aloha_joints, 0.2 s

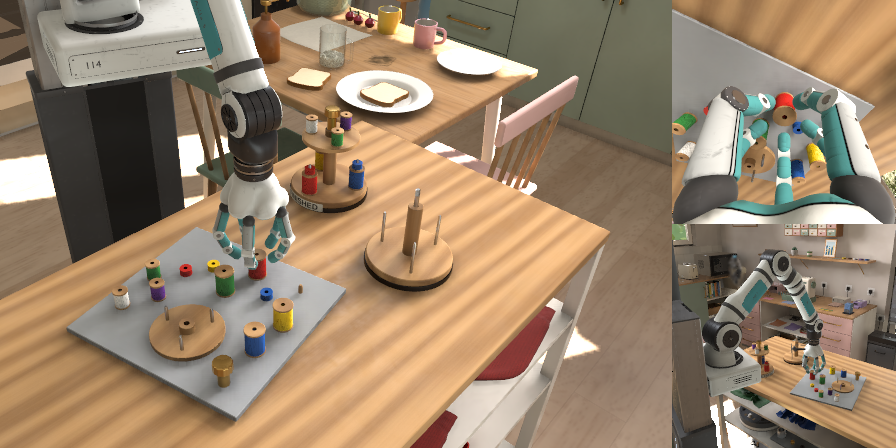R joints -10 42 106 0 32 9, 567 93 67, 0 0 -100, 100 3 0, 45, tips 0 -31 146, 29 -10 147, 18 25 147, -18 25 147, -29 -9 146. Torso joints 724. Base. Camera 1370 -234 754, -69 41 -59, 48 88 5
[-0.180, 0.725, 1.851, 0.001, 0.563, 0.152, 0.29, 0.000, -0.031, 0.146, 0.029, -0.010, 0.147, 0.018, 0.025, 0.147, -0.018, 0.025, 0.147, -0.029, -0.009, 0.146, 0.724, 0.000, 0.000, 0.000]

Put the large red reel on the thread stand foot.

[-0.179, 0.753, 1.844, 0.001, 0.540, 0.151, 0.29, 0.000, -0.031, 0.147, 0.029, -0.010, 0.147, 0.018, 0.025, 0.147, -0.018, 0.025, 0.147, -0.030, -0.010, 0.147, 0.724, 0.000, 0.000, 0.000]
